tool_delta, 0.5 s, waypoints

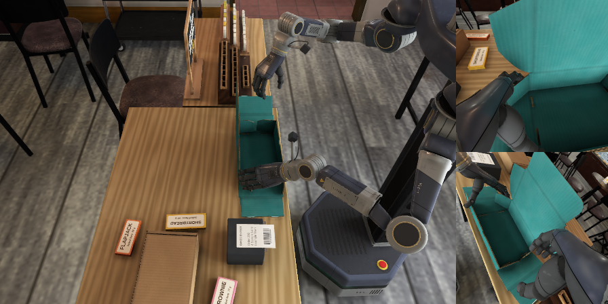R 161 843 1014, 16 99 -3, -81 11 -58, 62, tips 15 8 124, 21 85 125, 4 85 125, -12 85 122, -28 87 110. L 125 987 753, -4 81 58, 98 -8 17, 96, tips 14 37 106, 21 -130 108, 4 -131 108, -13 -131 104, -31 -125 83. Base. Camera 1843, 0 76 65, 100 0 0

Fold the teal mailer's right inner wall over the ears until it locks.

R443483507493493458499t500500500i500499500m500500500r500499500 L494496509504499502500t489494504i501504502r500500500l500499500 B500500500
